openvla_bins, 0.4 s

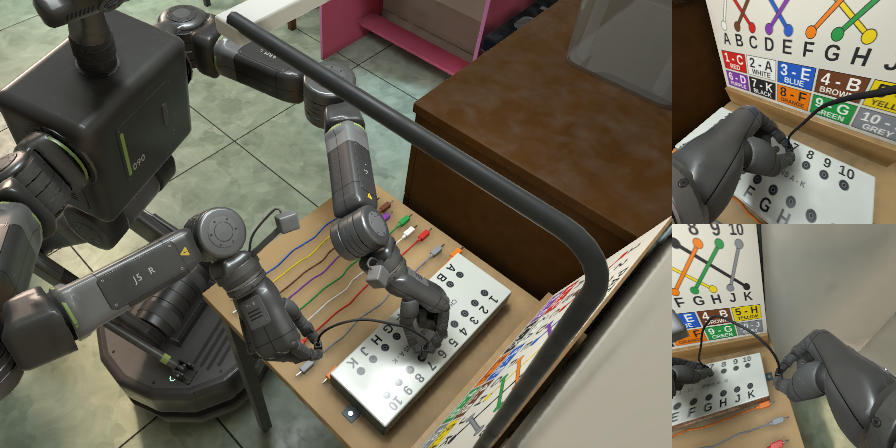R -32 178 791, 52 46 72, 17 77 -61, 0, tips 15 37 124, 16 59 126, 6 45 62, -10 42 56, -22 42 51. L 144 200 887, 2 94 35, -100 2 -1, 0, tips 16 -37 124, 16 -59 126, 7 -45 63, -10 -43 56, -22 -42 51. Base. Camera 900, 0 -62 -79

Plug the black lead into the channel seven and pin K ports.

128 128 128 128 128 128 0 128 128 128 128 128 128 128 128 128 128 128 128 128 128 128 128 129 129 128 128 128 0 128 125 127 129 130 127 128 128 128 128 128 128 128 128 128 128 128 128
